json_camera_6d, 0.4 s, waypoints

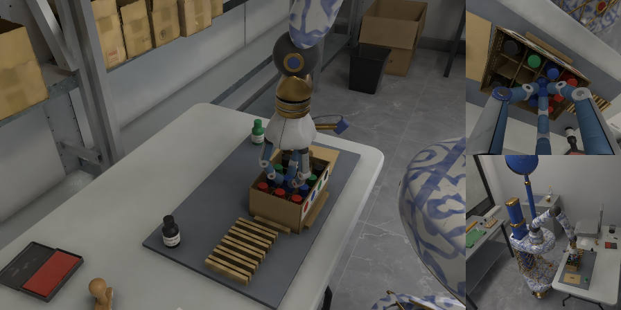R 106 43 778, 3 81 59, -51 52 -69, 14, tips 0 -16 145, 13 7 145, -13 7 145. Base. Camera 1147, -3 -81 -59
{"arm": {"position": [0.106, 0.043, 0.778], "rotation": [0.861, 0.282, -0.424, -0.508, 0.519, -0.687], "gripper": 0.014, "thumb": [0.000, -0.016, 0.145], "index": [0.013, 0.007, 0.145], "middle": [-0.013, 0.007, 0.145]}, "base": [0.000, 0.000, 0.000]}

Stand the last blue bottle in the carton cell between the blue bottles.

{"arm": {"position": [0.106, 0.051, 0.784], "rotation": [0.861, 0.285, -0.422, -0.509, 0.519, -0.687], "gripper": 0.017, "thumb": [0.000, -0.018, 0.145], "index": [0.014, 0.008, 0.145], "middle": [-0.014, 0.008, 0.145]}, "base": [0.000, 0.000, 0.000]}
